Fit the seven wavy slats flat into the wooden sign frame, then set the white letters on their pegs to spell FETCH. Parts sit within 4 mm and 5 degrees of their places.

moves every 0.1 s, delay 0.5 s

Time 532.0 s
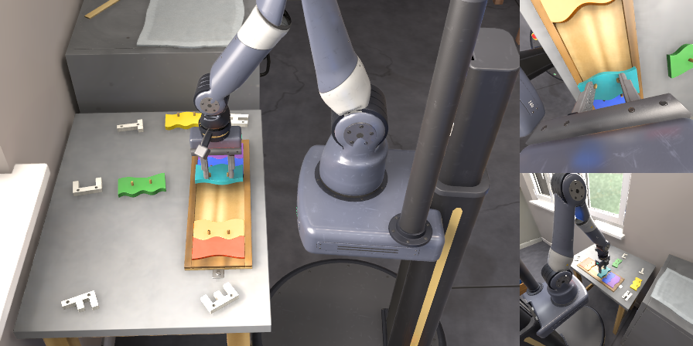C544 R479756506500600499400500497047e519623503

hold
R500500500
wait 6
R499501501500500501500
R499504501
R500506501
R500508500
R500507501
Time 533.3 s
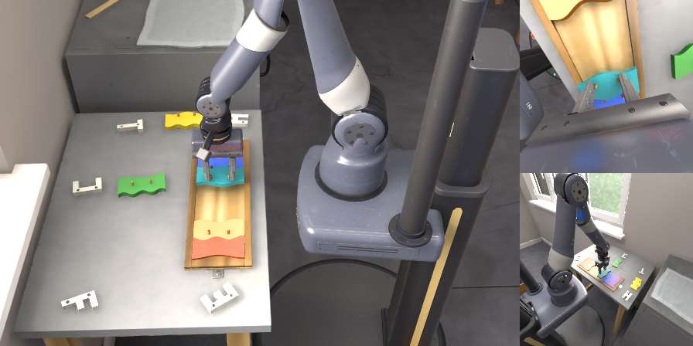C544 R479757506500600499400500497047e517624503

R500505501
R501504502
R501503502
R501502501
hold
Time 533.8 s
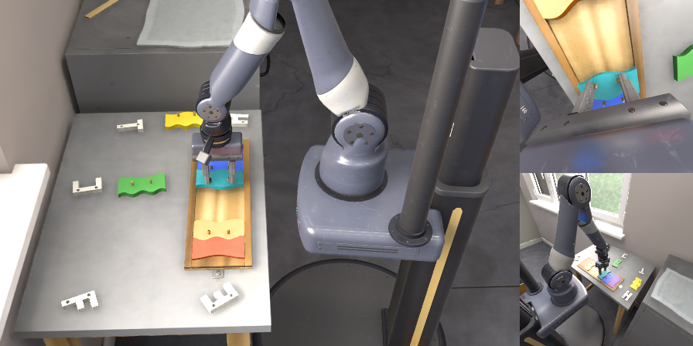C544 R479761506499600499400499497047e515625503

hold
R500501500500500500513
hold
hold
hold
R501496501
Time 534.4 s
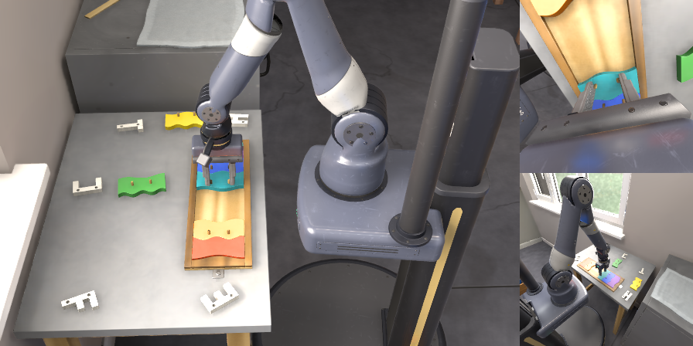C544 R479762507499600499400499497047e512626504

R501491501
R498486506
R493481517
R489482530
R485489541500499500500
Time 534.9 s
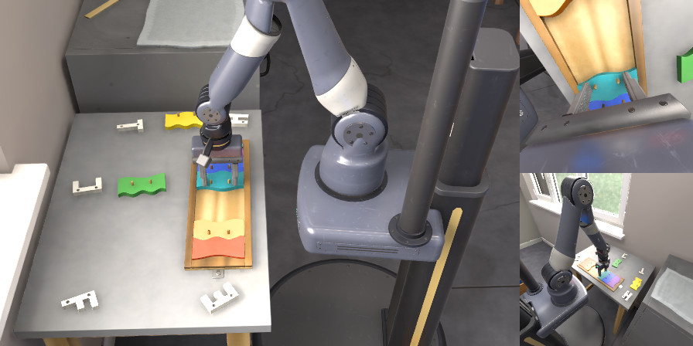C544 R479762507500600500400500497060e512627504

R482495546
R481498548500499500500
R482499549
R483500547501498500500
R482501548
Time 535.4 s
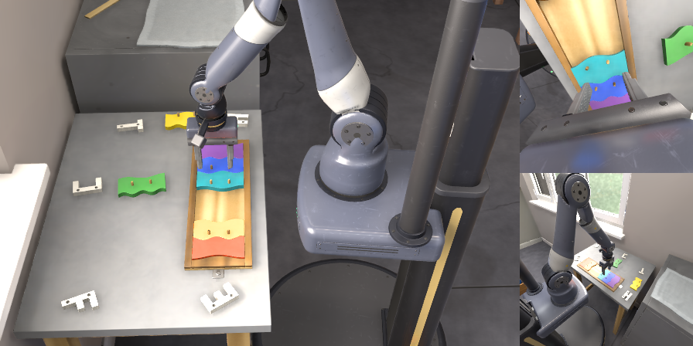C544 R475754516499600499400499497060e518624507

R482501547500499500500
R482500547
R483501545501499501500
R485502539
R489503531
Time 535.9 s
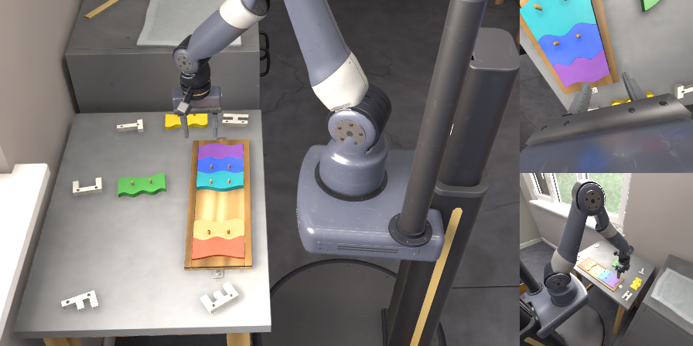C544 R465753542500600499400500494060e513628519

R492503523
R495503513500500500500
R498503506
hold
hold
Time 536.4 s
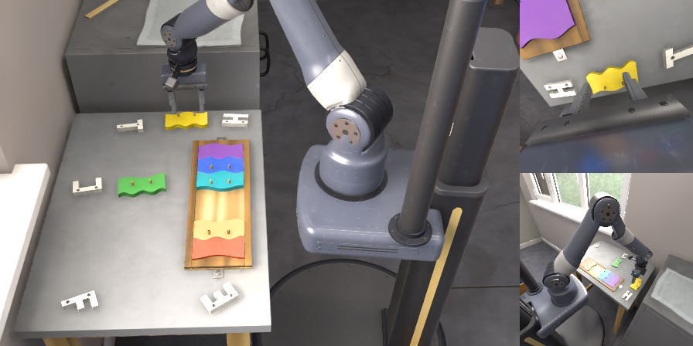C544 R456754566499600500400499492060e507636531

hold
hold
hold
hold
hold
R501499499
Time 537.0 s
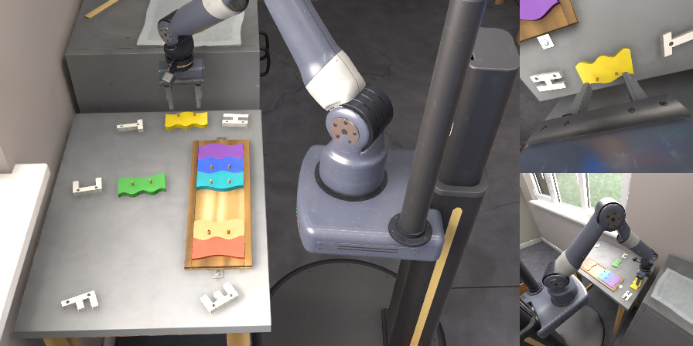C544 R454756571500600499400500492060e504640536

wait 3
R501504500
R501509500501500500500
R501513500
R501514500
R501511500
R501507500
R500503500
hold
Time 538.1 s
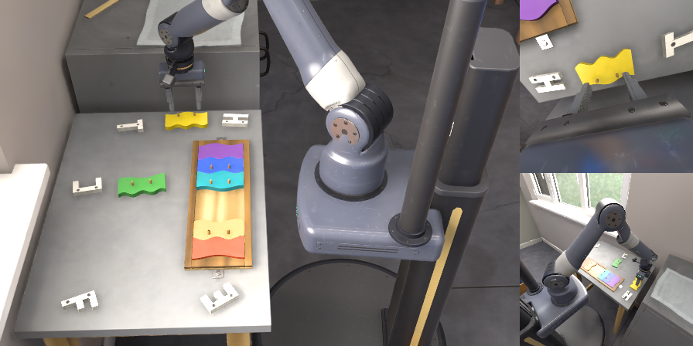C544 R454758571500600500400500492060e504641536

hold
R501499500500500500477
hold
hold
R501500499
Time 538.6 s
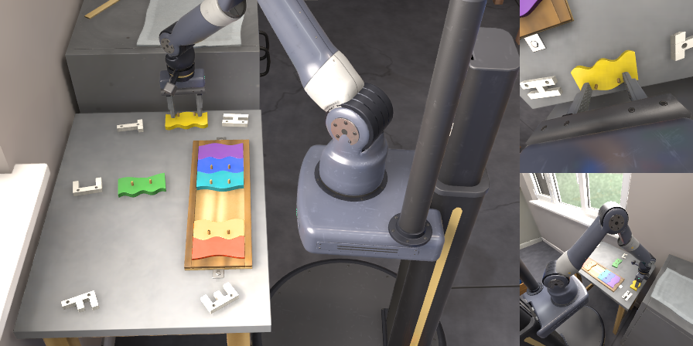C544 R454763571500600500400500492060e501643538

hold
hold
hold
hold
R501493500
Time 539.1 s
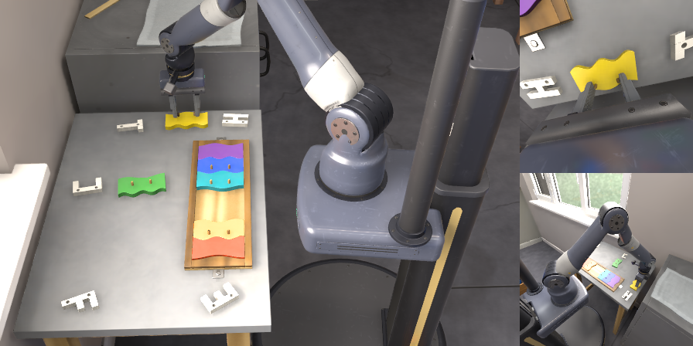C544 R454763571500600500400500492047e501644538

R501486498
R503477489500498501500
R507473477500494500500
R511477463500480500500
R513487454500465500500
R514494454500456500500
R513497458500453500500
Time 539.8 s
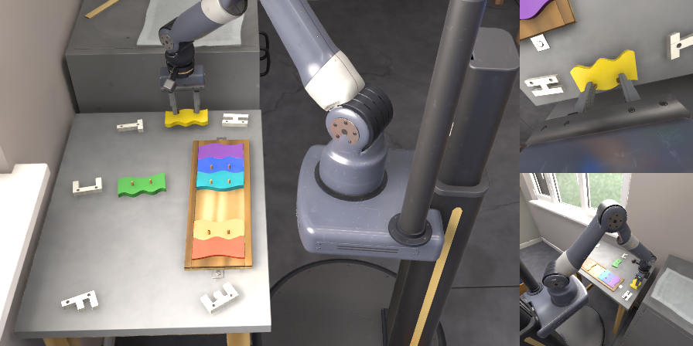C544 R454759570500600500400500492047e503642536

R512499462499452500500
R511499464499452500500
R510499466500453500500
R510500466500452500500
R510500468500452499500
